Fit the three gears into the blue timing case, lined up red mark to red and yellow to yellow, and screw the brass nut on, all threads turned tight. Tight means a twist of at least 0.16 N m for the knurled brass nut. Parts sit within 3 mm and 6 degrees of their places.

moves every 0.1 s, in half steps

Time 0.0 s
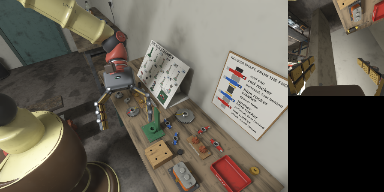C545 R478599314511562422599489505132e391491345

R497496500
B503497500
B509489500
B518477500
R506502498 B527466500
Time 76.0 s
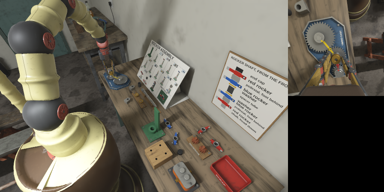C545 R423670492500600499407500463037e416532412

R500496497502384499500
R500496497502380499500
R500496497500380500500
R500496497498380501500
R500496497500380500500
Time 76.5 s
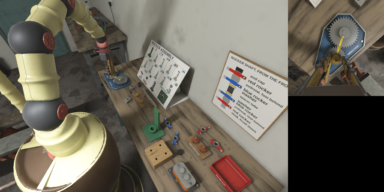C545 R423670492500600500483500401037e416532412

R500496497500380500500
R499496496500378500500
R500496497500378500500
R500496497500380500500
R500496497500380500500
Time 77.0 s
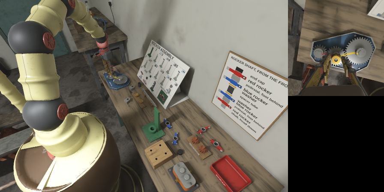C545 R423670492500600500577500436037e416532412

R500496497500380500500
R500496497500380500500
R500496497500380500500
R499496496500380500500
R500496497500380500500
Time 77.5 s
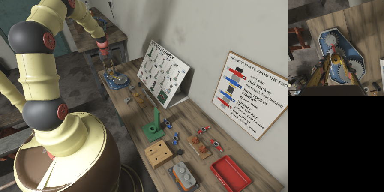C545 R423670492500600500594500534037e416532412

R500496497500380500500
R500496497500378500500
R500496497500378500500
R500496497500380500500
R500496497500380500500
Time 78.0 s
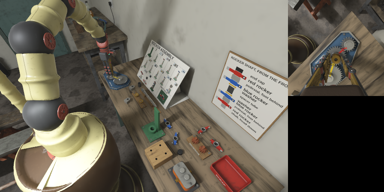C545 R423670492500600499518501598037e416532412

R499496498500380500500
R499496498501388502500
R499496496501426502500
R500496494502468499500
R500496497
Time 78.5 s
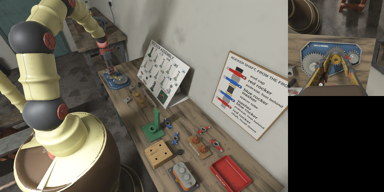C545 R423670492500600500446500584037e416532412

R499496498500500500487
hold
hold
hold
hold
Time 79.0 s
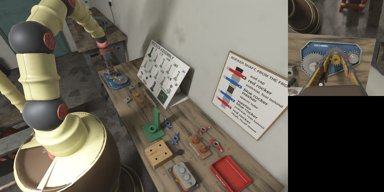C545 R423670492500600500446500584037e416532412

hold
hold
hold
hold
hold
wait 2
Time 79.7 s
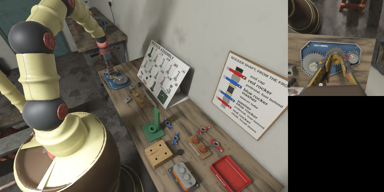C545 R423670492500600500446500584029e416532412

R500496497500546500500
R500496497500594500500
R500496497500620500500
R500496497500620500500
R500496497500620500500
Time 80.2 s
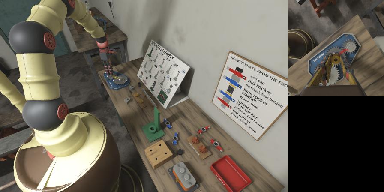C545 R423670492500600500525500597029e416532412

R500496497500620500500
R500496497500620500500
R500496497500620500500
R500496497500622500500
R500496497500622500500
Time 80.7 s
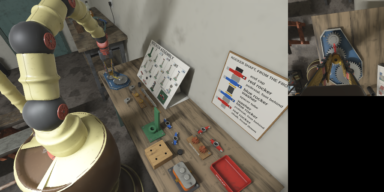C545 R423670492500600500596500527029e416532412

R500496497500620500500
R500496497500614500500
R500496497500590500500
R500496497500562500500
R500496497502544499500
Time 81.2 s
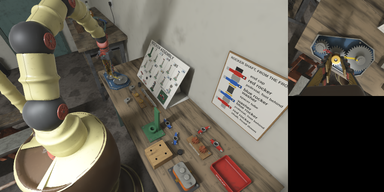C545 R423670492500600500588500452029e416532412

R499496498502540499500
R499496498500540500500
R499496498500544500500
R500496497500570500500
R500496497500600500500
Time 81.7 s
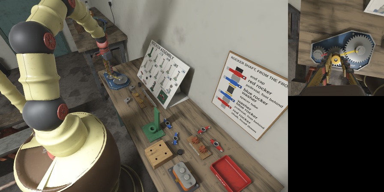C545 R423670492500600500556500417029e416532412

R500496497500616500500
R500496497500620500500
R500496497502620499500
R500496497502620499500
R502496499500620500500
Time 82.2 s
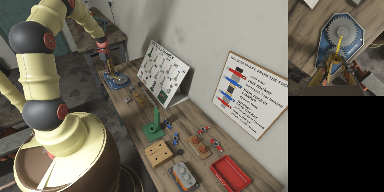C545 R423670492500600500458500409029e416532412

R502496499500622500500
R502496499500622500500
R500496497502614499510
R500496497502574499509
Re498518504
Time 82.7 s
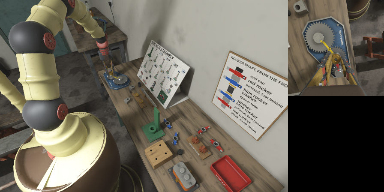C545 R423670492500600500404500472029e416532412

R502496499500506500500
R502496499500500500500
hold
R499498496500492500500
R499496496500456500500
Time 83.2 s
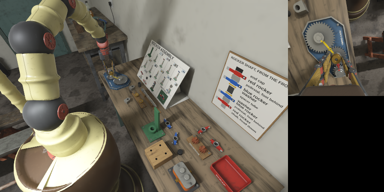C545 R423671492500600500405500469038e416533412

R499496496500414500500
R500496497500390500500
R500496497500386500500
R500496497500386500500
R499496496500386500500
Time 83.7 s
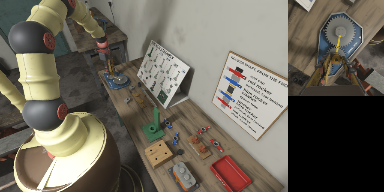C545 R423670492500600499468499405038e416532412

R499496496500384500500
R500496497500384500500
R500496497500386500500
R500496497500386500500
R500496497500386500500
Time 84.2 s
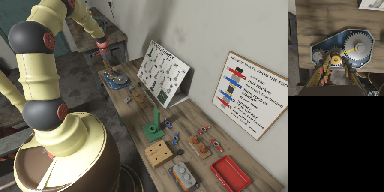C545 R423670492500600500562500422038e416532412

R500496497500386500500
R500496497500386500500
R500496497500386500500
R500496497500386500500
R500496497500384500500
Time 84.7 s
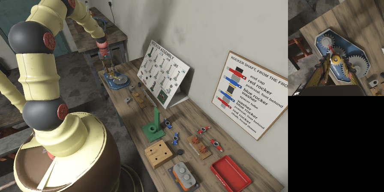C545 R423670492500600500600500509038e416532412

R500496497500384500500
R500496497500386500500
R500496497500386500500
R500496497500386500500
R500496497500386500500
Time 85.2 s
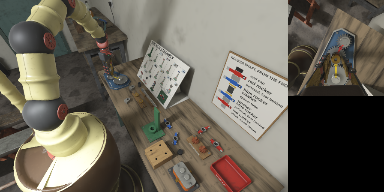C545 R423670492500600500547500588038e416532412

R499496498500386500500
R499496498500384500500
R499496498500384500500
R500496497500386500500
R500496497500394500500
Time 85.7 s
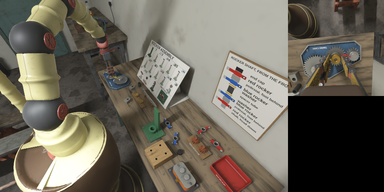C545 R423670492500600499452501588038e416532413

R500496497500430500500
R499496496501470502500
hold
R500496497500500500478
Re498516501
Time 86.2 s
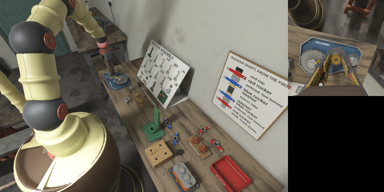C545 R423670492500600499434500575038e416532412

hold
hold
hold
hold
hold
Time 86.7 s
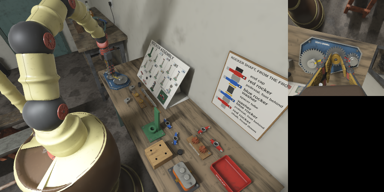C545 R423670492500600499434500575029e416533412

hold
hold
hold
hold
hold
R500496497502544499500
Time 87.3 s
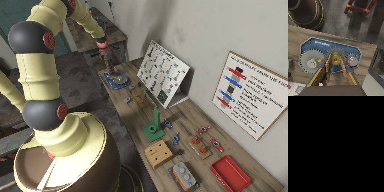C545 R423670492500600499434500575028e416533412

R500496497502588499500
R500496497500614500500
R500496497500616500500
R500496497500616500500
R500496497500614500500
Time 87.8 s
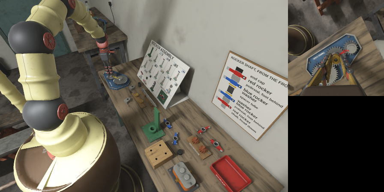C545 R423671492500600499516501599028e416533412

R500496497500614500500
R500496497500614500500
R500496497502616499500
R500496497502616499500
R500496497500616500500
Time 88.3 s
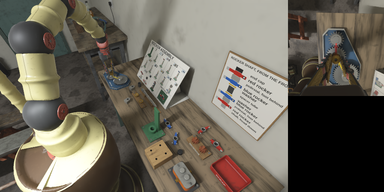C545 R423671492500600499591500541028e416533412

R500496497502614499500
R500496497502614499500
R500496497502614499500
R500496497500616500500
R500496497500616500500
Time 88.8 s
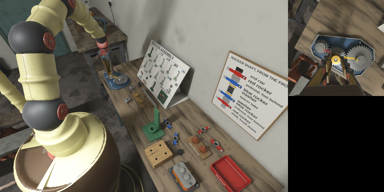C545 R423671492500600499584500446028e416533412

R500496497502616499500
R500496497502614499500
R500496497502614499500
R502496499500614500500
R502496499500616500500
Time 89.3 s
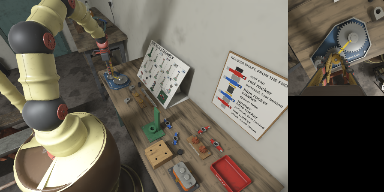C545 R423671492500600500501500400028e416533412

R502496499500612500500
R502496499502594499500
R500496497502574499500
R502496499500564500500
R502496499500560500500
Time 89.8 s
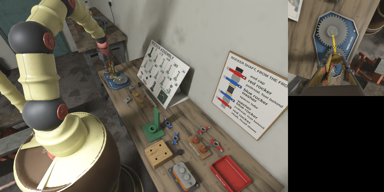C545 R423671492500600500431499427028e416533412

R502496499502550499500
R500496497502538499500
R500496497502532499500
R502496496500530500500
R500496497500520500500
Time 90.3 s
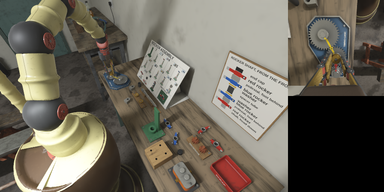C545 R423671492500600500411500454029e416532412

hold
hold
R500496497500502500513
hold
hold
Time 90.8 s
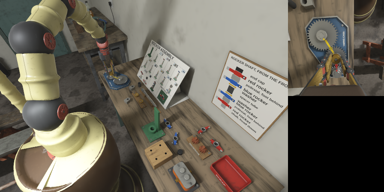C545 R423671492500600500410500457030e416533412

hold
hold
hold
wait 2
R500472494504500502500
R499448493511500507519
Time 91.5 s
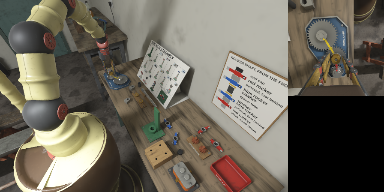C545 R423670492499600500409499458042e416532412

R498426491530500517500
R494426484543500526500
R499428480549500529500
R499434480547500528500
R499440480543500526500
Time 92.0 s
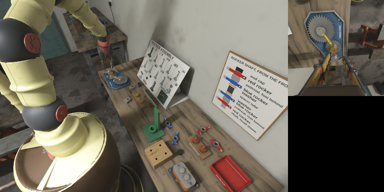C545 R422653489481593533410497457042e421517391

R498442476543500526500
R497442471543500526500
R497442469542500525500
R497444469538500523500
R499460477528500518500
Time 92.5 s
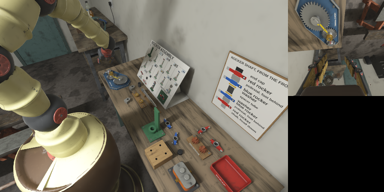C545 R421639483465570562411494456061e422519367

R500480487
hold
hold
hold
hold
